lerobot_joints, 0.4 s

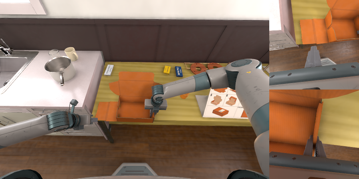R joints 75 27 -119 104 66 -59 89, 496 -122 826, 0 1 -100, -4 -100 -1, 9. L joints 23 63 -63 135 28 -61 73, 427 241 901, 40 -26 -88, -4 -96 27, 0. Torso joints 867. Base. Head 0 52. Camera 128 2 1586, 62 0 -79, 0 -100 0
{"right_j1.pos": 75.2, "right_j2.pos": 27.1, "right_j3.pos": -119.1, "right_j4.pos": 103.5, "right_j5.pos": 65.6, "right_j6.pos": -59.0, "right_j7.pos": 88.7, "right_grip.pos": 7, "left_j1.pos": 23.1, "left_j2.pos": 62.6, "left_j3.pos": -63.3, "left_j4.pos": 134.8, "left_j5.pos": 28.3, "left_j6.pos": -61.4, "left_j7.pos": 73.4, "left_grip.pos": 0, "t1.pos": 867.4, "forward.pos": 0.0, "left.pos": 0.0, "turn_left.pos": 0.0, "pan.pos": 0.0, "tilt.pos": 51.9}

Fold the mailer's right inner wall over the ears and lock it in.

{"right_j1.pos": 75.1, "right_j2.pos": 27.3, "right_j3.pos": -119.3, "right_j4.pos": 104.3, "right_j5.pos": 65.0, "right_j6.pos": -59.1, "right_j7.pos": 89.0, "right_grip.pos": 5, "left_j1.pos": 10.9, "left_j2.pos": 63.8, "left_j3.pos": -62.0, "left_j4.pos": 131.5, "left_j5.pos": 12.0, "left_j6.pos": -50.4, "left_j7.pos": 81.3, "left_grip.pos": 0, "t1.pos": 866.9, "forward.pos": 0.0, "left.pos": 0.1, "turn_left.pos": 0.0, "pan.pos": 0.0, "tilt.pos": 51.9}
